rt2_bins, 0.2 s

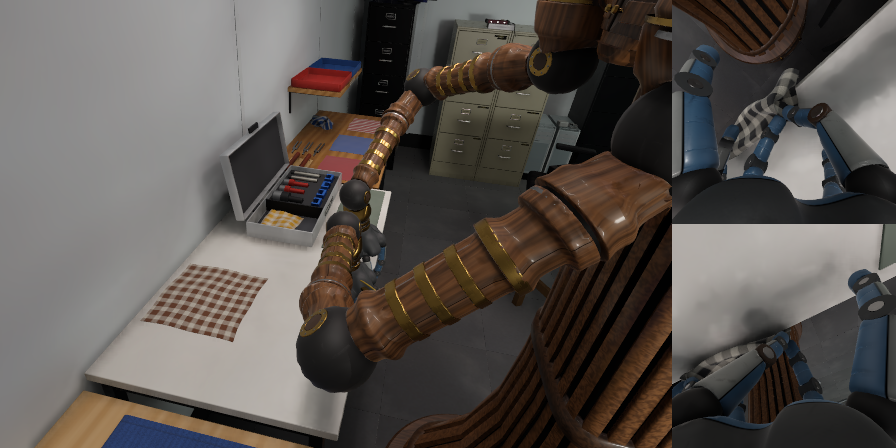R 422 -266 865, -20 -7 -98, -93 -30 21, 0, tips 0 -3 181, 115 0 177, -2 15 183, -115 0 177. L 425 -71 866, -18 1 -98, 1 100 1, 0, tips 0 10 178, 116 0 177, 0 -9 178, -115 0 177. Base. Camera 363 699 1640, 14 -84 -53, -98 -20 6

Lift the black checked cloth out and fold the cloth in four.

0 134 128 127 128 129 128 255 128 128 128 128 128 128 128 128 128 128 128 128 133 128 127 127 126 128 255 128 128 128 128 128 128 128 128 128 128 128 128 128 128 128
